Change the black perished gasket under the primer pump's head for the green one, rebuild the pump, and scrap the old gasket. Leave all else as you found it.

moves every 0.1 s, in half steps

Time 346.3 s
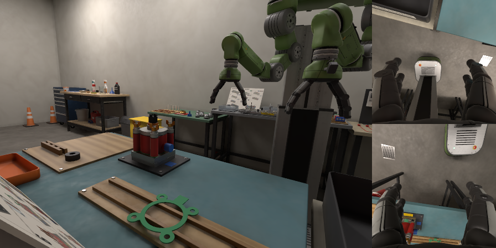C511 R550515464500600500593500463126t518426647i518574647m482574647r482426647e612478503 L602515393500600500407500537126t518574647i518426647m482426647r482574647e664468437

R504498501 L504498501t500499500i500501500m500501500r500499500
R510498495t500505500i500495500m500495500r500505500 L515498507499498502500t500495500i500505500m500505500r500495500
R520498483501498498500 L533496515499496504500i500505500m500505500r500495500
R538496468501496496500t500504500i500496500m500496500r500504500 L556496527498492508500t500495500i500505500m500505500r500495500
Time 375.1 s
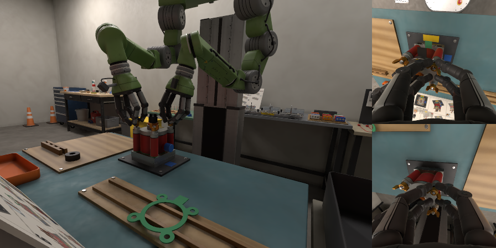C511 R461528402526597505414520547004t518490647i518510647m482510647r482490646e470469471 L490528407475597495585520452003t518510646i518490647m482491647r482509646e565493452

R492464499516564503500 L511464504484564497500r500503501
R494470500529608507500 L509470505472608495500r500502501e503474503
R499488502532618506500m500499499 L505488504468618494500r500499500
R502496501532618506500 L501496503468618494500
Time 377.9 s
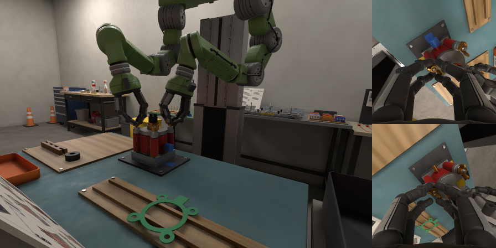C511 R461528401526596505582475552003t519490646i518510647m482510647r482490646e470477471 L490528407474597495418475449003t518510646i518490646m482491647r482509646e567486453

R501498503468382494500 L502498501532382506500r500501501
R501498503468382494500e501476503 L502498501530382506500
R501498503468382494500 L502500501530382506500r500502501
R499500502468382494500 L501500503532382506500
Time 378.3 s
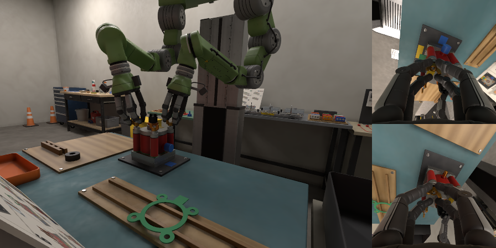C511 R461528401526596505512492599004t519490647i518510647m482509647r482490646e470473471 L490528407474596495487491401003t518510646i518490647m482491647r482508646e567488453

R499500502468382494500m500501500 L501500503532380506500r500503501
R499500502468382494500 L502502501532380506500
R499502502468382494500 L500502500532382506500r500504501
R499502502468382496500m500503501 L502502501532382506500
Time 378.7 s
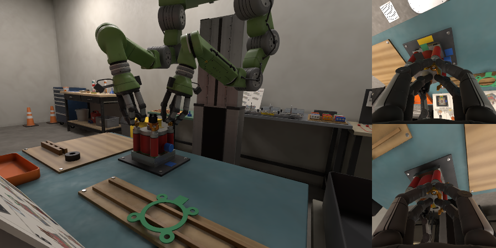C511 R461528401526596506433514573004t518490647i518510647m482508646r482490646e470469471 L490528407474596494567513427003t518510646i518490647m482491647r482509646e566491452

R497498501472398495500 L503498503528398505500r500505501
R494478500494476500500m500504501 L507478504508476501500r500503501
R490462499516564503500 L509462505484564497500
R494468500528608505500 L509470505472610495500
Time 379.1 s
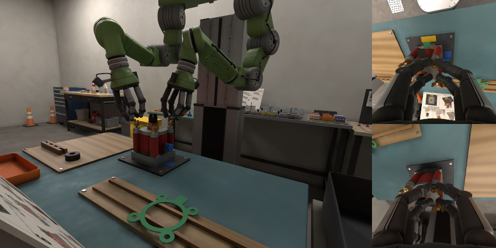C511 R459524401526597505434514574004t518490647i518510647m482511647r482490646e469467471 L491523407474597495566514426004t518510646i518490647m482491647r482513647e566490452

R499488502532618506500m500499500 L505488504468618494500r500498500
R501498503531620508500 L502498501468618494500
R502498501532618506500 L500500500468618494500r500498499e503480503
R501500503532618506500 L500500500468618494500
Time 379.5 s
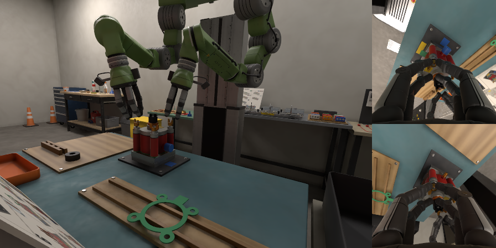C511 R459523401526596505513491599004t518490647i518510647m482510647r482490646e469470470 L491523407475597495486491401004t518510646i518490647m482491647r482511647e567487453

R499500502532618506500 L499498502468618494500
R501498503532618506500 L501498503468618494500
R501498503532618506500e499510497 L501498503468620494500
R502500501532616506500 L501500503468618494500
